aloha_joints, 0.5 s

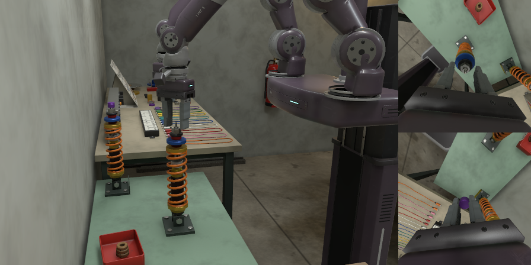R joints 8 16 38 83 0 44 37, 460 -243 1044, -1 0 -100, 70 71 0, 23. L joints -24 33 22 82 -1 43 -111, 471 10 1022, 0 1 -100, 70 -72 -1, 46. Torso joints 800. Base. Camera 616 970 1274, -21 -94 -28, -98 21 0
[-0.416, 0.570, 0.386, 1.432, -0.015, 0.754, -1.945, 0.49, 0.133, 0.271, 0.666, 1.447, 0.001, 0.761, 0.647, 0.24, 0.800, 0.000, 0.000, 0.000]

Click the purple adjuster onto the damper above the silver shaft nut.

[-0.299, 0.361, 0.424, 1.624, -0.015, 0.732, -1.824, 0.49, 0.000, 0.259, 0.659, 1.456, 0.001, 0.772, 0.779, 0.00, 0.800, 0.000, 0.000, 0.000]
